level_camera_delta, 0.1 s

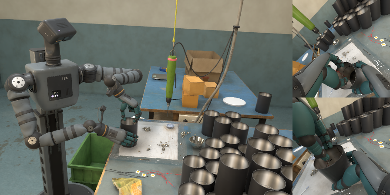R -67 684 1192, 45 53 72, 85 1 -53, 87, tips 14 -3 125, 21 98 125, 4 98 125, -13 96 122, -28 96 107. L -59 593 1195, 0 100 0, -100 0 8, 38, tips 15 -21 124, 23 -72 126, 7 -76 126, -10 -40 66, -21 -39 59. Camera 739, 2 37 93, 100 -4 0

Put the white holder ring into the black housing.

R500500500500500500485t499507501i500493502m500497501r500499500l500499501 L516481507498497503499t500501500i500500500m500502500r500500499l500500500
